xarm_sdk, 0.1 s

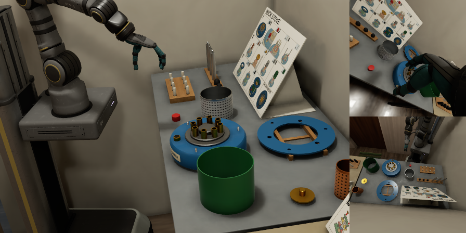R 392 -107 242, 0 0 -100, 100 5 0, 67, tips 13 -1 105, 20 76 106, 5 80 105. Base. Camera 693 -1377 734, -16 87 -46, 99 13 -10
arm.set_servo_cartesian([391.6, -107.2, 241.5, 179.9, 0.1, 93.0])
arm.set_gripper_position(705)
arm.move_thumb(12.8, -1.1, 104.6)
arm.move_index(19.8, 76.4, 105.5)
arm.move_middle(5.3, 80.2, 105.3)
base.move(0.0, 0.0, 0.0)

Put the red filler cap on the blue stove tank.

arm.set_servo_cartesian([406.4, -83.7, 198.5, 179.9, 0.2, 100.0])
arm.set_gripper_position(519)
arm.move_thumb(12.8, 9.9, 104.6)
arm.move_index(19.8, 71.4, 105.5)
arm.move_middle(5.2, 68.2, 105.3)
base.move(-0.1, 0.2, 0.0)
